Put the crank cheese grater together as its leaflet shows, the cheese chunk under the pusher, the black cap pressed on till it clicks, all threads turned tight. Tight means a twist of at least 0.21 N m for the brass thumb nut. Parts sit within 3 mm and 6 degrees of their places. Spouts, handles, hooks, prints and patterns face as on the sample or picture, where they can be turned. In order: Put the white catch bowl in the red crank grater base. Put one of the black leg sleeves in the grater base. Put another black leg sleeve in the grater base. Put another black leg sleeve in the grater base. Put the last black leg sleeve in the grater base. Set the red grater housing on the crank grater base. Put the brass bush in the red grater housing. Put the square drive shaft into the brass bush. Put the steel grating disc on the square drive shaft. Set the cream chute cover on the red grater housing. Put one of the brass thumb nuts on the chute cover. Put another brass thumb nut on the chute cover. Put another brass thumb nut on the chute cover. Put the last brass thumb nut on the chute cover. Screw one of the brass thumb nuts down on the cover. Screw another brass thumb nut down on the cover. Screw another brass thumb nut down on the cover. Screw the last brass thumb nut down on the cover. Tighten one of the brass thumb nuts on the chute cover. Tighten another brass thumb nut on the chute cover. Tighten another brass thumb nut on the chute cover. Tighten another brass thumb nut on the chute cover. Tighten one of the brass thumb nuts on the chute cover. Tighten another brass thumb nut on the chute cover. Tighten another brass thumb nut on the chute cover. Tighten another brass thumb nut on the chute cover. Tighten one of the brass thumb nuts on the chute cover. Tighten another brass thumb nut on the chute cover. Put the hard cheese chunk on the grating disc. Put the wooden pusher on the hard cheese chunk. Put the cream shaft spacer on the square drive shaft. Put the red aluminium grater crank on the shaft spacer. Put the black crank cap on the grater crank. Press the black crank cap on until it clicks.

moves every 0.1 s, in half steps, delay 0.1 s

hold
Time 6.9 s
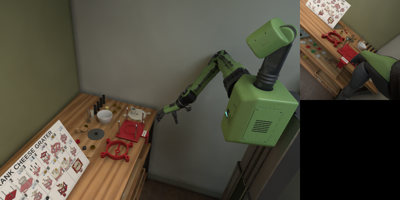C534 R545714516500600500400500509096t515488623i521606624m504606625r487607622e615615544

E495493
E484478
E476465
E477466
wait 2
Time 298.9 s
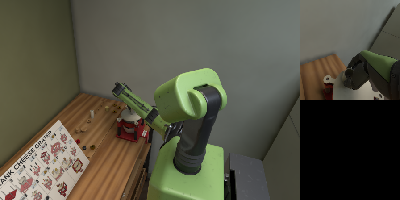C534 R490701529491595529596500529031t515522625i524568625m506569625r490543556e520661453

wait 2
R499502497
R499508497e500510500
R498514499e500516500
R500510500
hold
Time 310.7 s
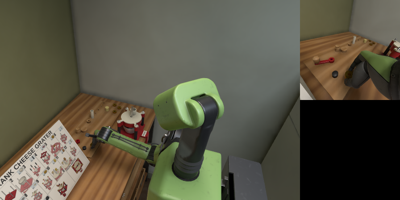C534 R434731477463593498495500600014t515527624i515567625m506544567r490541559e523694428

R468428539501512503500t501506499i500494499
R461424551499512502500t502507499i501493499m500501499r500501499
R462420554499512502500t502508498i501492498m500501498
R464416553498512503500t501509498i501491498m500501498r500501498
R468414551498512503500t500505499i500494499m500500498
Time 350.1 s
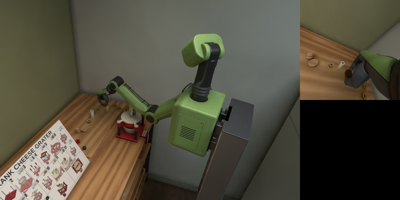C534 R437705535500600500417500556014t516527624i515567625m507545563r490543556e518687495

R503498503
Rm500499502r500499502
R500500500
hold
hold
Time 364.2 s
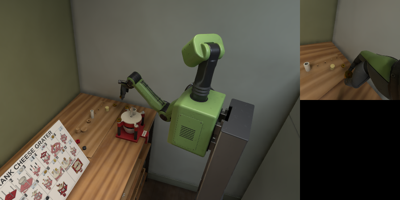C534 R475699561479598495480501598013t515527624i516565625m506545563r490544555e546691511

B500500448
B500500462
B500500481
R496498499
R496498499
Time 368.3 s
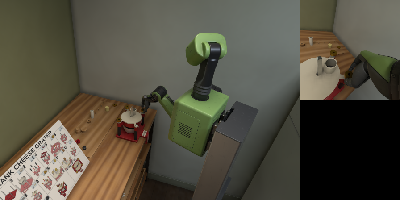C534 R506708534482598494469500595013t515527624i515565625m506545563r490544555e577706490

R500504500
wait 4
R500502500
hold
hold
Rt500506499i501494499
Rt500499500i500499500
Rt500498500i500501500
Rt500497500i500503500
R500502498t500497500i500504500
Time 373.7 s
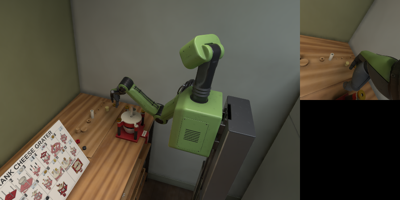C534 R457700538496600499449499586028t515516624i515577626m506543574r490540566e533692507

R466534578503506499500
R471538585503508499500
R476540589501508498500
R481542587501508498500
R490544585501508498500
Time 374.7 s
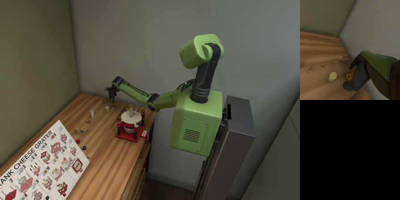C534 R449723580500600500461500592029t515516624i515577626m506543574r490540566e521677518

R516544536500502500500
R510540518
R505532508500498500500
R500518500
R499504497502498501500
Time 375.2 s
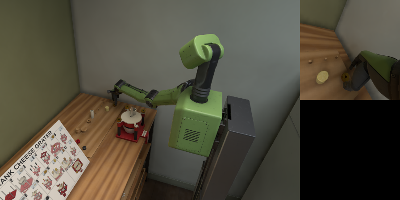C534 R452733586500600499462501593029t515516624i515577626m506543574r490540566e519674519

R501500498
hold
hold
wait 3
R498498499
hold
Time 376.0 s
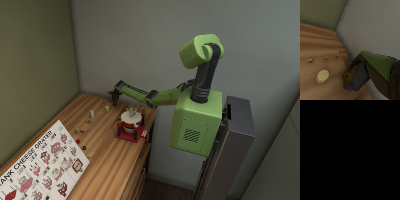C534 R452733586500600500462500592029t515516624i515577626m506543574r490540566e520675518

R498498499
hold
hold
R500508500500498500500
R500516500
R500520500498498499500
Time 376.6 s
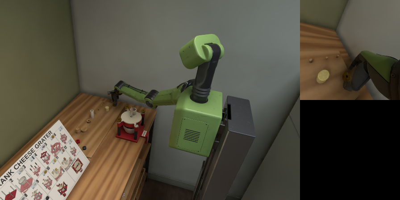C534 R452735586500600500461500592029t515516624i515577626m506543574r490540566e519675518

R500518500500496500500
R500516500
R500512500500498500500
R500504500
hold
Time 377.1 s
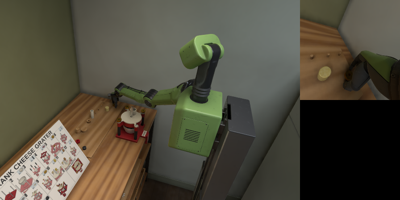C534 R452738587500600500459500591029t515516624i515577626m506543574r490540566e517673518

hold
Rt500504500i500496500
Rt500505500i500495500
Rt500505500i500495500
Rt500504500i500495500
Rt500503500i500495500
Rt500503500i500495500
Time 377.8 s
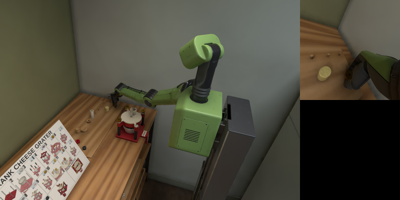C534 R452738587500600500459500591021t515522624i516571626m506543574r490540566e518674518

Rt500503500i500494500
Rt500504500i500494500
Rt499501500i499499499
Rt500504499i500496498
Rt500508498i501491497m500500497r500500497
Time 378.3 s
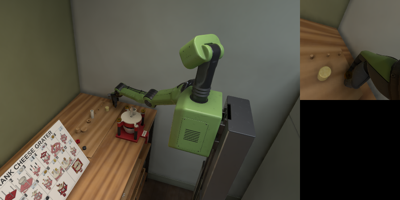C534 R452738587500600500459500591016t515524624i515566626m506543574r490540566e518674518

Rt501510498i502489498
Rt501510498m500500497r500500497
Rm500500497r500500497
Rt501511498i501490497m500500497r500500497
Ri501489497m500500497r500500497
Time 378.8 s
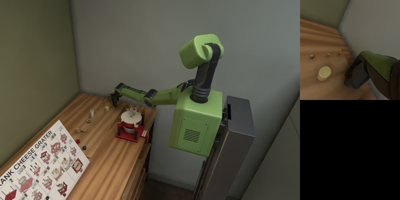C534 R452738587500600500459500591014t515525624i516564626m507543570r490540562e518674518

Rm500500497r500501497
R500494500m500500497
R500488500500502500500t501512497m500500497r500501497
R500480500500504500500
R501474498500504500500m500501498r500501498
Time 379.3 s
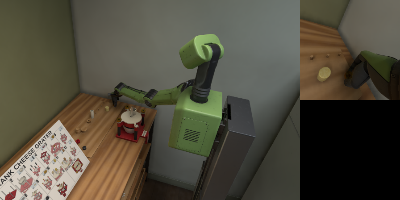C534 R452737587500600500460500592014t515525624i515564626m507543565r490542557e518674518

R499460497500504500500
R500450493501504498500
R499442483
R502444471504498498500
R505446458504496498500
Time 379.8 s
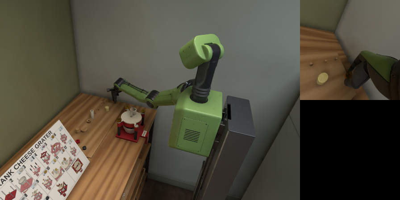C534 R451724584501600501462499593014t515526624i515565626m507544563r490542556e523677518

R507450450504494498500
R510450442504492498500
R514452438504492498500
R520454433504492498500
R525454429504492498500
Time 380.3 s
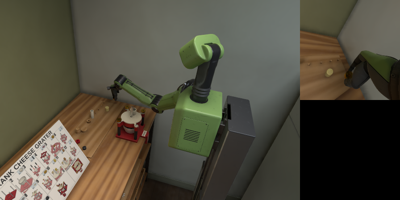C534 R455711570502600506457496590014t515526624i515565626m507544563r490542556e531685516

R533456424504492498500
R537458422502492497500
R542462420502492497500
R546466422502492497500
R545472431501492498500
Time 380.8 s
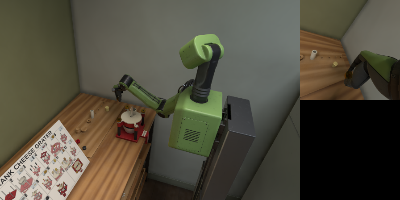C534 R465700550503599510450493586014t515526624i515565626m507544563r490542556e540691514

R538476441501494498500
R531482458499496497500
R521490470
R509496485
R501498494500498500500
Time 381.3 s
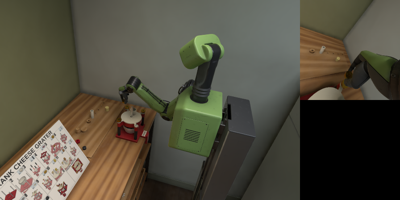C534 R474695538504599511447493584014t515526624i515565626m507544563r490542556e544693512

hold
R500500500
hold
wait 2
R500496500
R500486500e497486501
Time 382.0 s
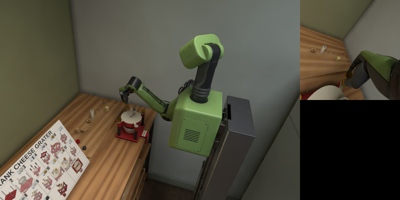C534 R474695538504599511446493584014t515526624i515565626m507544563r490542556e545693512

R500470500e498470499
R501456498e497458501
R501448498e494454501
R500450500e494454501
R500452500e496456502
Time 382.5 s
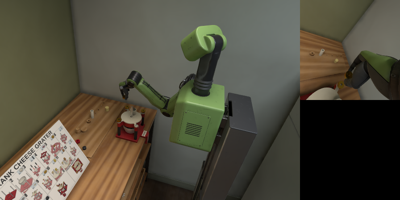C534 R474683538504599511446493584014t515526624i515565626m507544563r490542556e544683512

R500456500e497458501
R500458500e500458500
R500460500e500458500
R500460500e500458500
R500456500e500458500
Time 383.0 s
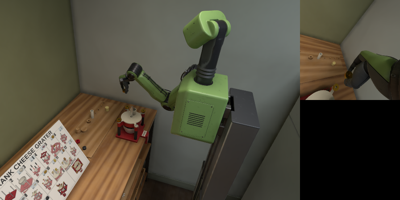C534 R474672538504599511446493584014t515526624i515565626m507544563r490542556e543671512

R500458500e500456500
R502466501e506460499
R503480499e507472497
hold
hold
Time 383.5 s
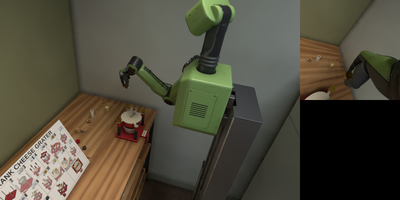C534 R474665538504599511446493584014t515526624i515565626m507544563r490542556e544663512

hold
hold
hold
R503512488498496499500
R507528476498490499500
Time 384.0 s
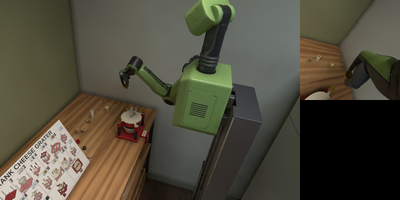C534 R474666537504599511445494583014t515526624i515565626m507544563r490542556e545664511

R511544462499484497500
R519556450497480498500
R525564436497478498500
R532568428496474500500
R538566423494474499500
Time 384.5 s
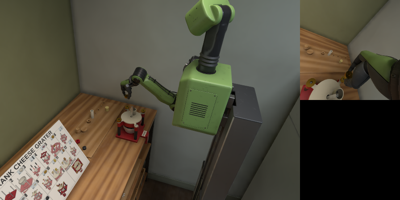C534 R480681523504599509430496572014t515526624i515565626m507544563r490542556e559671501

R544562421493476500500
R549556420492478502500
R551552421492478502500
R544548433493480500500
R532548452494484501500
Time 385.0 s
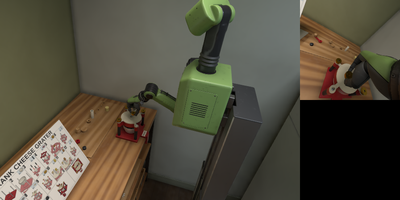C534 R492695505502600504418499557014t515526624i515565626m507544563r490542556e577675489

R517546473497490501500
R506540490497494501500
R499524497
hold
hold
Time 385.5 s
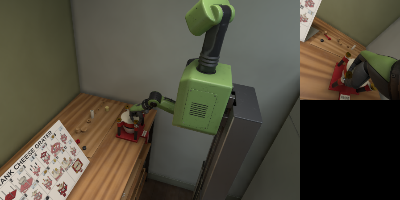C534 R495704500501600502414500551014t515526624i515565626m507544563r490542556e587675481

R500498500
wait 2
R504502498500498500500
R505504496500496500500
R505504496
hold
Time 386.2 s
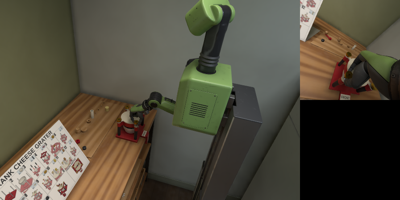C534 R495705499501600502414500550014t515526624i515565626m507544563r490542556e588674481

hold
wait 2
R500502500500498500500
R501506498
R501510498
R500508500
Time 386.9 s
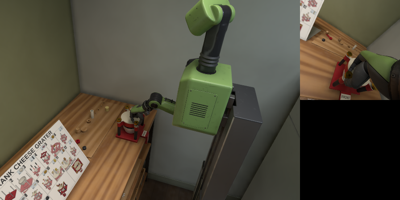C534 R496706499501600503413500550014t515526624i515565626m507544563r490542556e588674480

R500504500
hold
hold
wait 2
R500504500500498500500
R501508498
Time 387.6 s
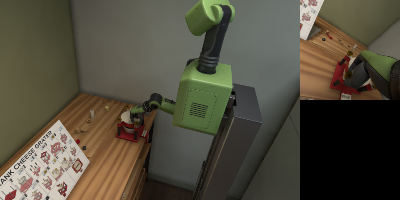C534 R496707499501600503413500549014t515526624i515565626m507544563r490542556e589674480

R501508498
R498506499
R500504500t500509498i501490497m500501499r500501500
Rt500505499i501494498m500501500
Rt500504499i501495498m500500501r500500501
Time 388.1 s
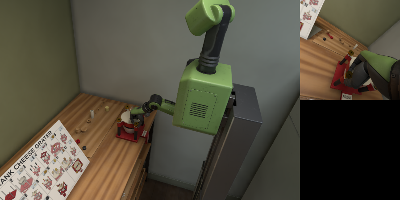C534 R496708499501600503413500549014t515526624i515565626m507545563r490543556e589674480

Ri501495499m500499502r500499502
Rt500503499i500496499
Rt500501500i500498500m500501500r500500499
Rt500499500i500501500m500501499r500501498
Rt500498500i500502500
Rt500497500i500503500m500500499
Rt500496500i500504500
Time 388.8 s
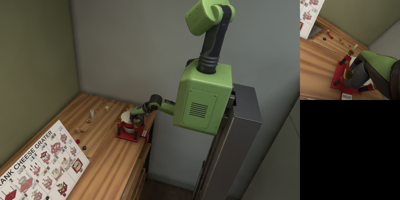C534 R496708499501600502413500549018t515524624i515567626m507545564r490543556e589674480

Rt500495500i500508500m500499504r500498505
Ri500506500m500498507r500497506
Rm500498508r500498508
Rm500500506
R498498499m499500504r500500504
